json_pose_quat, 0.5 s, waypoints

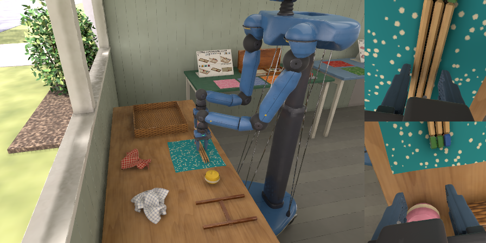R 408 -193 100, 0 0 -100, 100 0 0, 57. L 449 -26 34, 0 0 -100, -100 3 0, 42. Base. Camera 843 1220 929, -19 -86 -48, -97 22 -2
{"right": {"position": [0.408, -0.193, 0.100], "rotation": [0.002, 0.706, 0.708, -0.001], "gripper": 0.057}, "left": {"position": [0.449, -0.026, 0.034], "rotation": [0.000, 0.698, -0.716, 0.002], "gripper": 0.042}, "base": [0.000, 0.000, 0.000]}

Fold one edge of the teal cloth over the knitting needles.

{"right": {"position": [0.400, -0.179, 0.087], "rotation": [0.002, 0.709, 0.705, -0.001], "gripper": 0.042}, "left": {"position": [0.440, -0.013, 0.054], "gripper": 0.039}}
